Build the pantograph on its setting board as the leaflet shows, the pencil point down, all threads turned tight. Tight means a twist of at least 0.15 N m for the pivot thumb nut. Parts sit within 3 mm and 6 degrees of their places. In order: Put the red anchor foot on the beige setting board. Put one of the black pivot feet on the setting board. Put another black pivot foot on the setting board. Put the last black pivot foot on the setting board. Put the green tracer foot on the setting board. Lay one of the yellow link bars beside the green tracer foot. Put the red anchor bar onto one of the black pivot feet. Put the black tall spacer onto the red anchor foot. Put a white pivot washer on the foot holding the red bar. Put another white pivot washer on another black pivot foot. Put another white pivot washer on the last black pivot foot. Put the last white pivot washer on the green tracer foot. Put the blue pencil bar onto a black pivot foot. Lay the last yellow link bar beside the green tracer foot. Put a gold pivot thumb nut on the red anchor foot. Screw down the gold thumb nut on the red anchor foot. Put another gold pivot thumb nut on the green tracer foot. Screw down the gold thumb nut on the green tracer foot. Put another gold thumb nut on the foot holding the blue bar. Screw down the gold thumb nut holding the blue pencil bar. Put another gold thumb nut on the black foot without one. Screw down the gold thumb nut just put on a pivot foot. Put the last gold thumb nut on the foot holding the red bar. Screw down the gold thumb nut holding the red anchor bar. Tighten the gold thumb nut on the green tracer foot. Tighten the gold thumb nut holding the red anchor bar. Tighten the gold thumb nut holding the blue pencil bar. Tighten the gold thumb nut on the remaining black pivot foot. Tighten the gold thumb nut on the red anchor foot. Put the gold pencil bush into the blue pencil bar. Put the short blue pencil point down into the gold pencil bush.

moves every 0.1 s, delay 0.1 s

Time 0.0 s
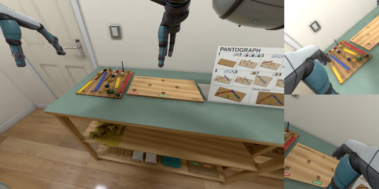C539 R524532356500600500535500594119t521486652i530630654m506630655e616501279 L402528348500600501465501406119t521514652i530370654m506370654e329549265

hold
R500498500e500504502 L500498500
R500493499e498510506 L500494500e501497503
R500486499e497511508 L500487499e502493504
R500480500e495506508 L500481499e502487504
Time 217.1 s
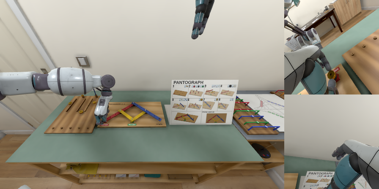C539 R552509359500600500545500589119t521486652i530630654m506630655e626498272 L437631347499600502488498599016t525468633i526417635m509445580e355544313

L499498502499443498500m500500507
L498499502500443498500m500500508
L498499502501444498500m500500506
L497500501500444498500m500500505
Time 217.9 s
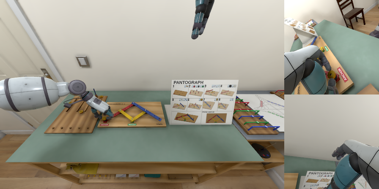C539 R552509359500600500545500589119t521486652i530630654m506630655e626498272 L436631348500600500400500495015t525467633i526417635m509445593e333542277

L499501499501467499500
Re500499500 L500500500502480499500e494500482
hold
hold
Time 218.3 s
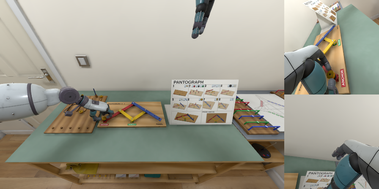C539 R552509359500600500545500589119t521486652i530630654m506630655e626498272 L435631349501600501407501464015t525467633i526417635m509445593e330542270

hold
hold
L500500499t499497500i500503500
L500500499500501500500t499495500i500505500
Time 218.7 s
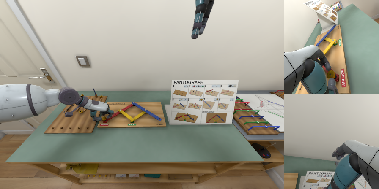C539 R552509359500600500545500589119t521486652i530630654m506630655e626498272 L435631348501600501406501465015t524466633i526417635m509445593e330542269

hold
L500501500500502500500t500497500i500501500
L500501500500502500500t500500499i500501499
L500501500500504500500t501498498i501504498m500500497
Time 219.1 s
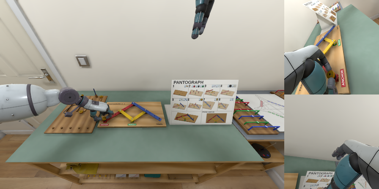C539 R552509359500600500545500589119t521486652i530630654m506630655e626498272 L435631348501600501406501467010t524463633i526420635m509445593e330542270

L501501500500514500500t501496497i501507497m500501496
L501502501500525501500i501506498
L502503501500537501500t500494498i501506498m500500496
L502504501500544501500m500500496
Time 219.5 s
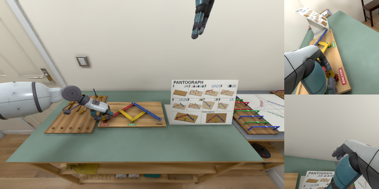C539 R552509359500600500545500589119t521486652i530630654m506630655e626498272 L436631348500600502400500496009t525463632i526422634m509446588e333543277

L503504500500551501500t500495499m500500496
L503503499500554502500m500500496e527503553
L502503499499556503500
L502502499499556503500t500495499i501505499m500500496e533499553
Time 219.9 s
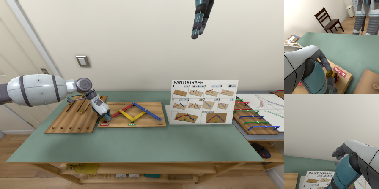C539 R552509359500600500545500589119t521486652i530630654m506630655e626498272 L437632348501600503422499563008t525462632i526422634m509446583e342544295

L502503498499556503500
L501502498500556503500m500499497
L501502498500556503500
L500502498500556503500e530499534
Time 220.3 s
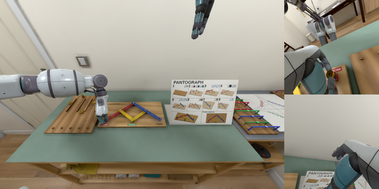C539 R552509359500600500545500589119t521486652i530630654m506630655e626498272 L437632347501600503488497599008t525463632i527423634m509445580e354544312

L500502497500556503500
L499502498501555503500e523496523
L499502498501547502500
L499502499501536502500
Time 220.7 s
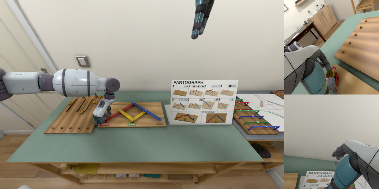C539 R552509359500600500545500589119t521486652i530630654m506630655e626498272 L437632346501600503557497582009t525463632i527423634m509445579e362543320

L499502499500520502500
hold
L500502500501501501500
Lt500494498i501506498m500499499
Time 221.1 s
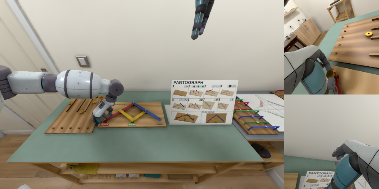C539 R552509359500600500545500589119t521486652i530630654m506630655e626498272 L437632346500600502571498570009t525463632i527423634m509445579e364544322

hold
Lt500497499i500503499
Lt500500501i500499500m500501501
L500502500500499500500t500501500
L500502500500498500500t500501500i500499500
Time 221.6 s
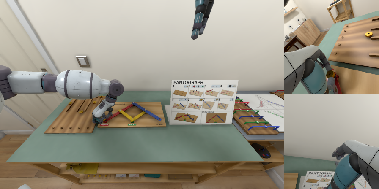C539 R552509359500600500545500589119t521486652i530630654m506630655e626498272 L437632346500600502571498570010t525463633i527422634m509444579e364544322

L500501501501491500500t500501499i500499500
L501499501501480500500t500501500i500499500
L501497501500466500500t500503500i500497500e492498493
L500496502499454499500t500503500
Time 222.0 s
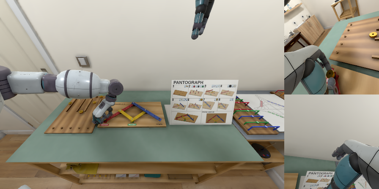C539 R552509359500600500545500589119t521486652i530630654m506630655e626498272 L437632346499600503557498582012t525465632i527420634m509445580e362544321

L500495503499447499500
L499497503499444498500t500500501i499499500m500501504e474500473
L499498503500443498500m500500507
L499498503500443498500i499499501m500500507
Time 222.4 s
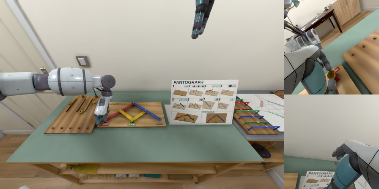C539 R552509359500600500545500589119t521486652i530630654m506630655e626498272 L437631347499600501489499599015t525467633i526418634m509446582e353543311

L499498501500443498500m500500508
L498499501500443498500m500500506
L497500501500443498500m500500505
L497500501500443498500
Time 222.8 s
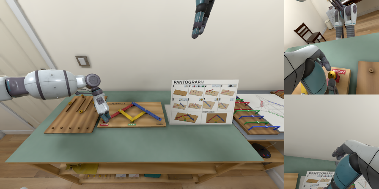C539 R552509359500600500545500589119t521486652i530630654m506630655e626498272 L437630348499600500422499563015t525467633i526417635m509446591e341544294

L497501500501446498500
L497502500501449498500
L498502500501455498500
L498501499501462499500
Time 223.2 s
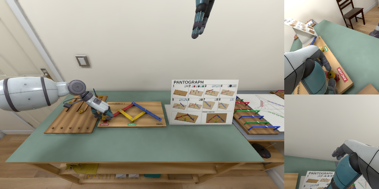C539 R552509359500600500545500589119t521486652i530630654m506630655e626498272 L436630348500600500400500495015t525467633i526417635m509446593e332542276

Re500499500 L499501499502473499500e492500476
L500500499502486499500
hold
L499501499500500500500
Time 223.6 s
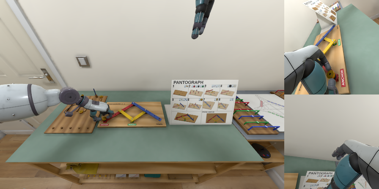C539 R552509359500600500545500589119t521486652i530630654m506630655e626498272 L436631348501600501407501464015t525467633i526417635m509446593e330542270

L500501500
Lt499498500i500502500
Lt500495500i501505500
L500501500500501500500
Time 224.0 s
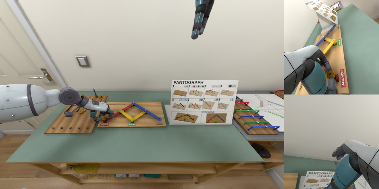C539 R552509359500600500545500589119t521486652i530630654m506630655e626498272 L435631348501600501406501465014t524466633i526418635m509446593e330542270

Li501505500
L500501500500502500500t500501499i500501499
L500501500500502500500t500498498i500503498m500500498
L500501500500504500500t501495497i501506497m500501496
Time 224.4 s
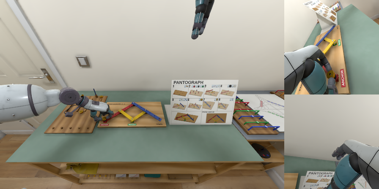C539 R552509359500600500545500589119t521486652i530630654m506630655e626498272 L435631348501600501406501467011t524464633i526421635m509446593e330542270

L500501500500513501500
L501502500500525501500t500494498i501507498m500500496
L502503501500537501500m500500496
L502504501500544501500m500500496
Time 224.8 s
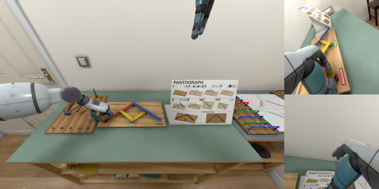C539 R552509359500600500545500589119t521486652i530630654m506630655e626498273 L436632348500600502401500489009t524463632i526422635m509446588e333543277

L502504500500550501500m500500496
L502504499500553502500m500500496
L502504499499555502500e530501554
L502504499499556502500t501494499m500500496
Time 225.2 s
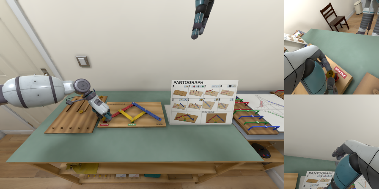C539 R552509359500600500545500589119t521486652i530630654m506630655e626498272 L436632348500600503416499554009t524463632i526422634m509446583e342544295

L502503499500556503500
L501503499500556503500
L500503498500556503500m500498499e532500539
L500503498500556503500
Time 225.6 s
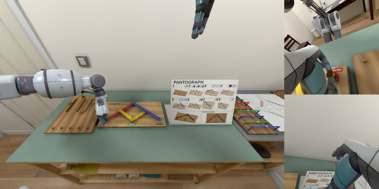C539 R552509359500600500545500589119t521486652i530630654m506630655e626498272 L437632347501600503477498597009t524463632i526422634m509446579e354544312

L500503498500555503500
L499503498500554503500e524498524
L499503499501549502500
L499502499501542502500
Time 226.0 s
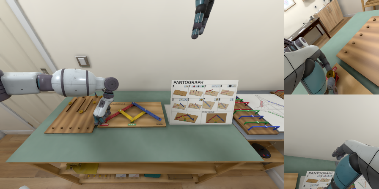C539 R552509359500600500545500589119t521486652i530630654m506630655e626498272 L437632346501600502550498587010t524463632i526423634m509444579e362543320

L499503499501526502500
L499503500500512501500
L500503501500504501500
hold
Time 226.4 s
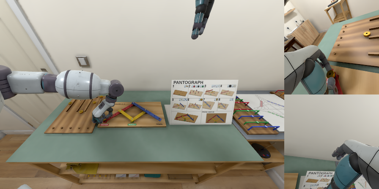C539 R552509359500600500545500589119t521486652i530630654m506630655e626498272 L437632346501600502575498567010t524463632i526423634m509444579e364543322

hold
L500503500501499500500
hold
hold
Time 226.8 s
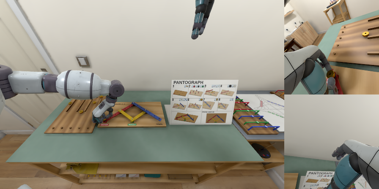C539 R552509359500600500545500589119t521486652i530630654m506630655e626498272 L437632346500600502575499566010t525463632i526423634m509444579e364544322

Lt500497499i500503499
Lt500500501i500501500
Lt500501500i500499500
hold
Lt500501500i500499500
L499499501501499500500t500502500i500499500
